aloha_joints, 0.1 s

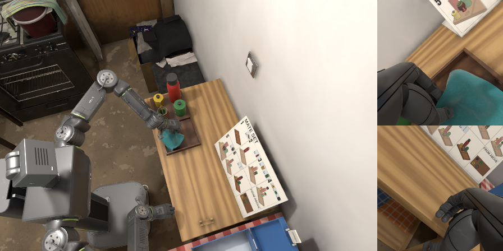R joints 95 43 -126 133 -152 68 -76, 419 -115 50, 1 0 -100, 99 13 1, 40, tips 13 13 104, 17 65 105, 4 66 105, -10 66 102, -23 67 92. L joints 101 62 -124 112 45 -53 81, 529 289 76, 0 0 -100, -99 -16 0, 0, tips 14 -25 103, 17 -38 104, 2 -38 106, -11 -38 102, -23 -40 92. Torso joints 678. Base. Camera 564 -289 1300, 3 44 -90, 99 -14 -4
[1.768, 1.077, -2.161, 1.960, 0.791, -0.919, 1.411, 0.00, 0.014, -0.025, 0.103, 0.017, -0.038, 0.104, 0.002, -0.038, 0.106, -0.011, -0.038, 0.102, -0.023, -0.040, 0.092, 1.658, 0.745, -2.195, 2.326, -2.652, 1.186, -1.331, 0.50, 0.013, 0.013, 0.104, 0.017, 0.065, 0.105, 0.004, 0.066, 0.105, -0.010, 0.066, 0.102, -0.023, 0.067, 0.092, 0.678, 0.000, 0.000, 0.000]

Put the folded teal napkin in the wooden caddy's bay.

[1.698, 0.998, -2.154, 1.810, 0.786, -0.835, 1.409, 0.00, 0.015, -0.043, 0.097, 0.016, -0.027, 0.098, 0.004, -0.032, 0.102, -0.011, -0.038, 0.102, -0.023, -0.040, 0.092, 1.657, 0.744, -2.194, 2.325, -2.651, 1.186, -1.331, 0.51, 0.013, 0.013, 0.104, 0.018, 0.065, 0.105, 0.003, 0.067, 0.105, -0.011, 0.065, 0.103, -0.023, 0.067, 0.092, 0.678, 0.000, 0.000, 0.000]
